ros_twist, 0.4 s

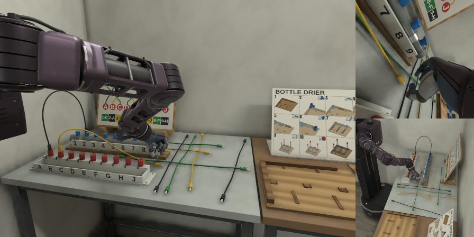R 556 -80 40, 4 -40 -91, 99 11 0, 11, tips 14 23 90, 14 56 91, 5 37 62, -9 34 55, -18 33 50. Base. Camera -112 -548 420, 83 48 -27, 50 -87 -1

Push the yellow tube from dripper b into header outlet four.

twist: {linear: {x: -0.003, y: 0.019, z: -0.092}, angular: {x: 0.00, y: 0.00, z: -0.02}}
gripper: {position: 0.011}
thumb: {thumb_x: 0.000, thumb_y: 0.000, thumb_z: 0.000}
index: {index_x: 0.000, index_y: 0.000, index_z: 0.000}
middle: {middle_x: 0.000, middle_y: 0.000, middle_z: 0.000}
ring: {ring_x: 0.000, ring_y: 0.000, ring_z: 0.000}
little: {little_x: 0.000, little_y: 0.000, little_z: 0.000}
cmd_vel: {linear: {x: 0.000, y: 0.000}, angular: {z: 0.000}}
